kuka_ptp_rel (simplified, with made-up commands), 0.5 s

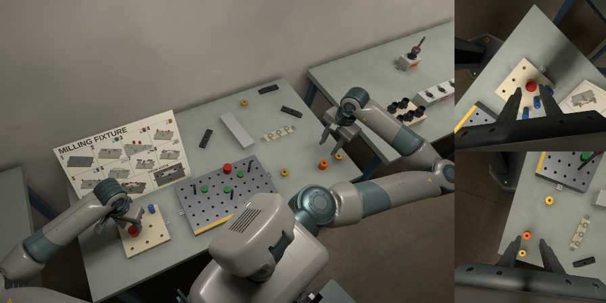R joints 100 120 -85 129 -85 103 -76, 216 -601 163, 1 1 -100, 100 -8 1, 49. L joints 81 38 -83 127 86 -96 33, 465 144 91, 0 0 -100, 82 57 0, 47. Torso joints 705. Base. Camera -5 166 1136, 39 -39 -83, -66 -75 4

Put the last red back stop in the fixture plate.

R: PTP_REL {A1 -5.63, A2 1.42, A3 1.12, A4 -1.05, A5 -0.16, A6 -4.46, A7 -2.32}
L: PTP_REL {A1 -0.32, A2 0.01, A3 -0.20, A4 0.02, A5 -0.46, A6 0.17, A7 -0.01}
SET_torso({t1 3.5})
